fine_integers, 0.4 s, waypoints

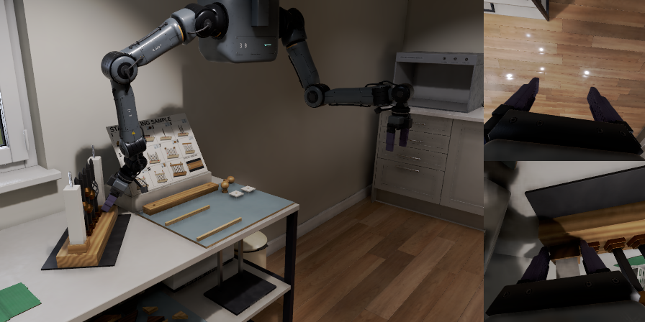R -124 -581 66, -32 -46 -83, 82 -57 0, 59. L 550 331 276, 0 0 -100, 0 100 0, 94. Camera 1301 -1176 698, -71 64 -30, 67 74 0
-12401,-58065,6649,24527,12783,-7574,5929,55014,33127,27555,4,31415,1,9400

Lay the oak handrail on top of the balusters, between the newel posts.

-11004,-55629,10320,24769,12430,-7373,5928,55013,33133,27563,2,31415,1,9400
